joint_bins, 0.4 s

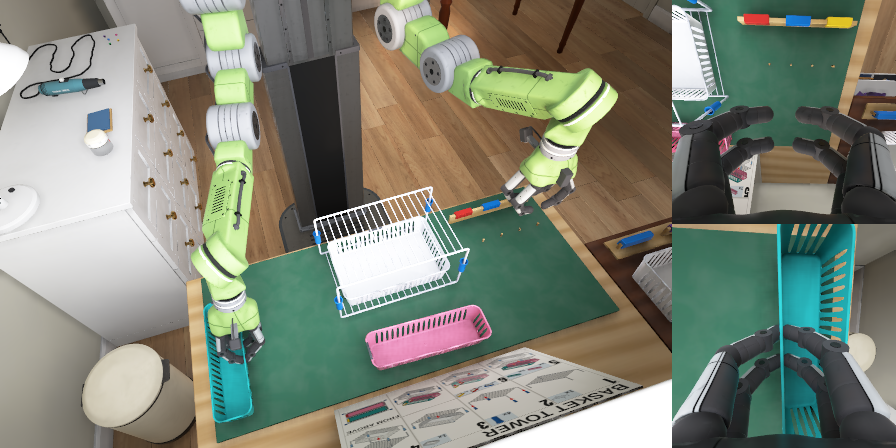R joints 14 -2 61 32 22 -89 102, 598 -345 63, 26 -14 -96, -1 -99 15, 0, tips 19 -6 146, 18 5 146, -18 4 146, -18 -7 146. L joints 13 0 71 42 60 -148 -43, 539 304 201, 1 0 -100, 0 100 0, 20, tips 19 18 130, 18 -18 130, -18 -18 131, -18 17 131. Torso joints 708. Base. Camera 939 -179 870, -58 11 -80, 28 96 -8

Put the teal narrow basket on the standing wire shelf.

123 109 159 140 144 99 121 0 128 130 126 128 125 124 128 125 125 128 131 124 128 128 128 128 128 128 128 40 128 128 128 128 128 128 128 128 128 128 128 128 128 128 128 128
